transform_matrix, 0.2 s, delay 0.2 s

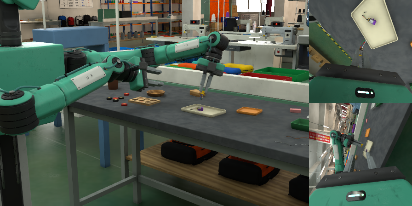R 470 335 201, 17 95 -26, 44 -31 -84, 36. L 476 611 114, -7 -36 -93, 73 62 -30, 10. Camera 1403 -721 458, -65 72 -24, 74 67 -1
right matrix: 0.880 0.444 0.168 0.470 -0.024 -0.313 0.950 0.335 0.474 -0.840 -0.264 0.201; gripper: 0.036
left matrix: -0.682 0.728 -0.070 0.476 0.696 0.618 -0.365 0.611 -0.222 -0.298 -0.928 0.114; gripper: 0.010

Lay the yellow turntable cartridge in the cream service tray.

left matrix: -0.650 0.760 -0.008 0.478 0.760 0.649 -0.029 0.656 -0.017 -0.025 -1.000 0.064; gripper: 0.000
